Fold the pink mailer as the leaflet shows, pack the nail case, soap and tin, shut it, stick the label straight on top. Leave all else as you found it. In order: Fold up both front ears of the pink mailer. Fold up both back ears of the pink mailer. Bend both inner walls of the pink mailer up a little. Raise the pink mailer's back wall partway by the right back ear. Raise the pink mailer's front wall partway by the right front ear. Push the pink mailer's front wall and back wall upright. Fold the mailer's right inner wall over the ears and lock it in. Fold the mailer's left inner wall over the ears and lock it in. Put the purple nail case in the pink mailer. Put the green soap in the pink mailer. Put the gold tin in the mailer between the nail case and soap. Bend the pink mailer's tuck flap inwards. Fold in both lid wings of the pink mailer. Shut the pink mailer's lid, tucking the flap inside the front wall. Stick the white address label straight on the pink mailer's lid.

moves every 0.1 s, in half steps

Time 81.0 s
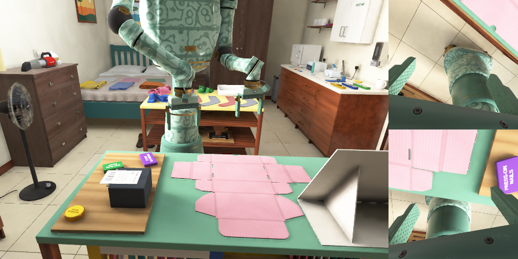C522 R491591481499600501407500464110e434492488 L566590520500600499407500463110e540529588

hold
Le511500503
Le527502509
Le534502512
hold
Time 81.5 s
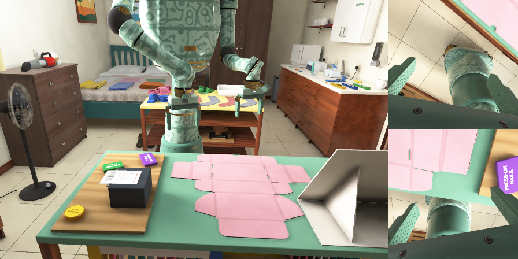C522 R491591481499600501407500464110e434492488 L566590520501600499407500463110e545530590

hold
hold
hold
B500505496
B500512490
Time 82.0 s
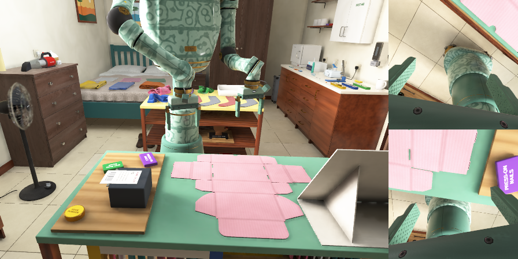C522 R491592481500600501407500464110e434492489 L566590519501600499407500464110e546530590

B500519484
L505500503 B500525478
B500531473
R501498502 B500537468
B500542464
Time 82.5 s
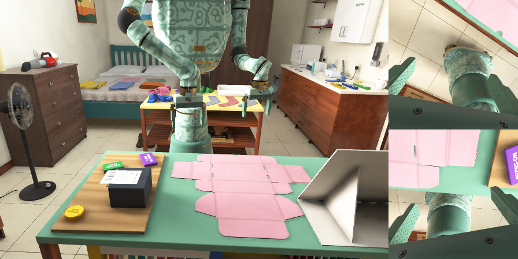C522 R496591486500600501404500474110e440492499 L575589517500600499404500473110e560530589

B500546461
B500549458
B501551456
B501553455
B501553455
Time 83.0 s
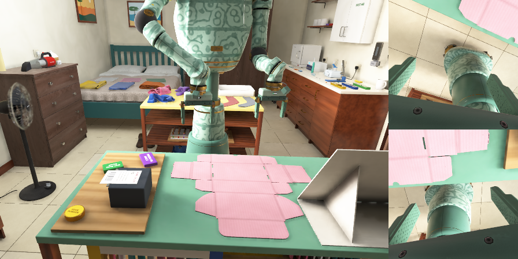C522 R506591494500600501401500490110e452492515 L590590512500600499401500489110e585530586

B501551456
B500549458
B500546461
B500542464
B500537468
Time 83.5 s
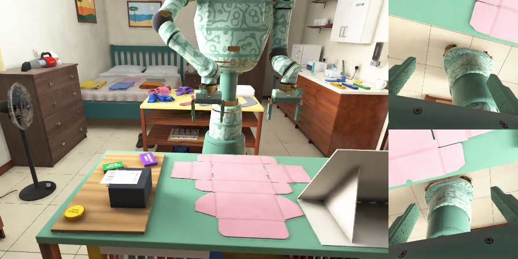C522 R517591500500600501400499504110e467492529 L602590505500600499400500504110e609530578

B500532473
B500526478
B500519484
B500512490
hold
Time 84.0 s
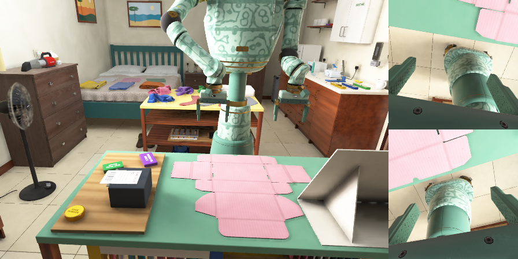C522 R522591502499600501401499511110e475492534 L607590501500600499401500510110e620530573

hold
hold
hold
R507498502501502498500
R514498505502508493500
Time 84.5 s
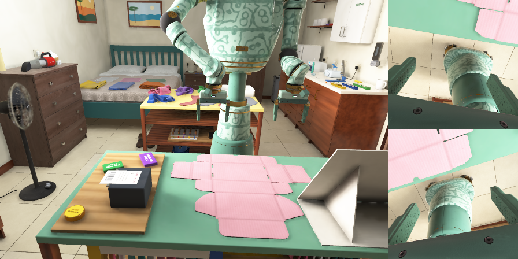C522 R522591502501600501401501512110e475492535 L607590501500600499401500510110e620530573

R520496505503512489500e498500501
R529494507504518484500e498496499
R539490508505522480500e496498501
R548486510506528476500e492500502
R556482508509534471500e492498502
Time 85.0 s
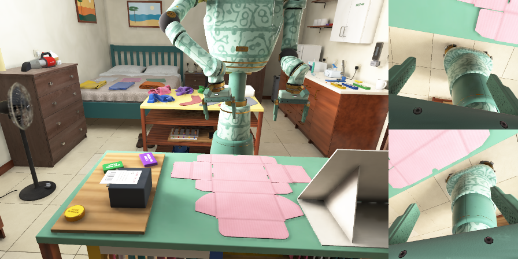C522 R533589504519598504407517533110e474492535 L607590501500600499401500510110e620530573

R561474505512540466500e492498502
R566466499515546463500e491498504
R571458496519552460500e489500505
R572450490522558457500e489500505
R571440480525564452500e487498505
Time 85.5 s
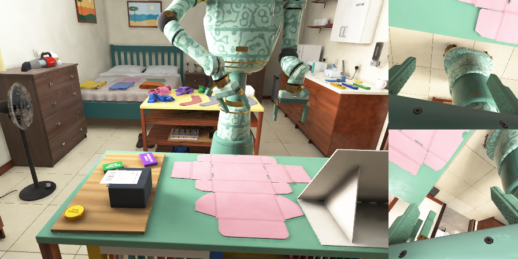C522 R551578502554584501444536575110e472492536 L606590501500600499401500510110e620530573

R566430468529568451500e486498508
R557424458533572450500e486500508
R549420448538576447500e486500508
R533416436544582445500e486500508
R514418426548584444500e484500508
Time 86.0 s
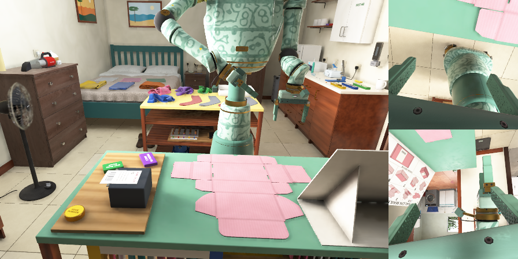C522 R564557488580555475523511597110e468491537 L606590501500600499401500510110e620530573

R496422420549586442500
R477432417553588441500
R458444418555590442500
R441460424557590442500
R425476433559590441500
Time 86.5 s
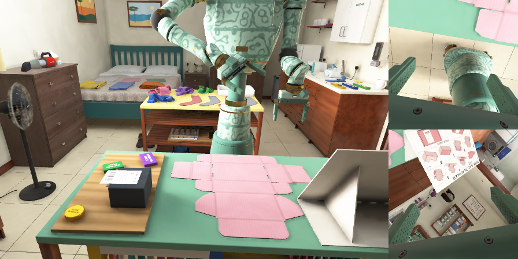C522 R553543466565538434573444539110e464490539 L607590501500600499401500510110e620530573

R412494446562592443500e484500510
R406508462561590447500e485494506
R402520482559590450500e486496508
R403532502558588454500e486496508
R408536520557586458500e487494505
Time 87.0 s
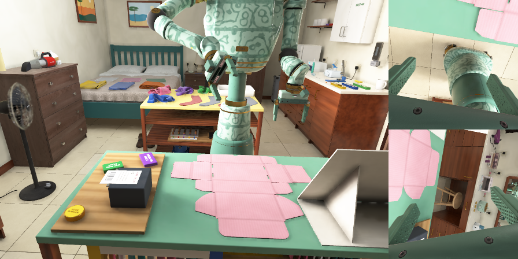C522 R528547461524559423531420449110e460489541 L606590501500600499401500510110e620530573

R418532534555584463500e488490503
R428524541551580466500e489484499
R439512545548576469500e488478495
R449496544544574470500e489472490
R461480539540572471500e491464488
